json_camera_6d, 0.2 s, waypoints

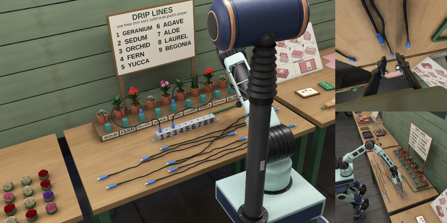R 505 -27 1766, 66 37 65, -51 -41 75, 34. Base. Camera 984, -8 -85 -52
{"arm": {"position": [0.505, -0.027, 1.766], "rotation": [-0.552, 0.830, 0.080, -0.513, -0.414, 0.752], "gripper": 0.034}, "base": [0.000, 0.000, 0.000]}

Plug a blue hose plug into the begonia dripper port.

{"arm": {"position": [0.521, -0.029, 1.780], "rotation": [-0.562, 0.822, 0.094, -0.490, -0.422, 0.763], "gripper": 0.022}, "base": [0.000, 0.000, 0.000]}
